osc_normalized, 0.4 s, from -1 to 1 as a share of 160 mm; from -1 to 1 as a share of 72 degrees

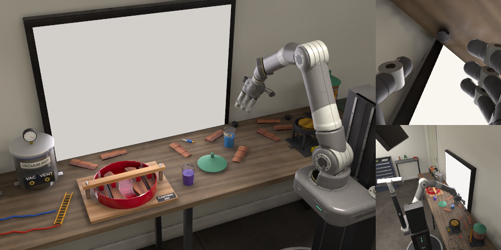R 52 -642 187, -1 -46 -89, 80 53 -28, 69, tips 0 -47 176, 30 45 178, 0 45 178, -30 45 178. Base. Camera 1120 1041 1226, -35 -79 -51, -92 40 1

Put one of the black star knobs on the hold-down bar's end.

[-0.013, 0.003, -0.085, 0.000, 0.000, 0.000, 0.09, 0.000, 0.000, 0.000, 0.000, 0.000, 0.000, 0.000, 0.000, 0.000, 0.000, 0.000, 0.000, 0.000, 0.000, 0.000]
